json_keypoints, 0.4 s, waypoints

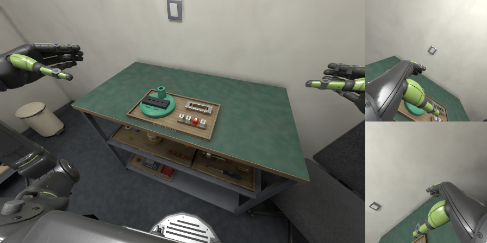R 454 -264 286, 67 72 -18, 73 -68 3, 96, tips 15 -12 123, 21 106 124, 4 106 125, -13 107 122, -28 104 102. L 373 356 304, 46 -86 -22, -89 -42 -18, 96, tips 15 12 123, 21 -106 124, 4 -106 125, -13 -107 122, -28 -104 102. Base. Camera 94 9 444, 67 14 -73, 20 -98 0
{"right": {"points": [373.6, -350.5, 307.0, 412.0, -225.0, 283.8, 496.9, -303.9, 287.3], "thumb": [14.9, -12.0, 123.1], "index": [21.1, 105.6, 124.2], "middle": [3.9, 106.3, 125.3], "ring": [-12.6, 106.7, 121.6], "little": [-28.2, 104.3, 102.2]}, "left": {"points": [318.1, 459.2, 330.2, 321.5, 331.1, 293.3, 424.4, 380.4, 314.1], "thumb": [15.0, 12.0, 123.1], "index": [21.1, -105.6, 124.2], "middle": [4.0, -106.2, 125.3], "ring": [-12.6, -106.9, 121.5], "little": [-28.2, -104.4, 102.2]}, "base": [0.0, 0.0, 0.000]}

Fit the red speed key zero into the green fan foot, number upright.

{"right": {"points": [378.6, -340.3, 308.2, 417.0, -215.0, 284.0, 501.9, -293.9, 287.9]}, "left": {"points": [323.2, 469.7, 324.5, 326.4, 341.4, 288.6, 429.4, 390.8, 308.7]}, "base": [41.2, 68.7, -0.111]}
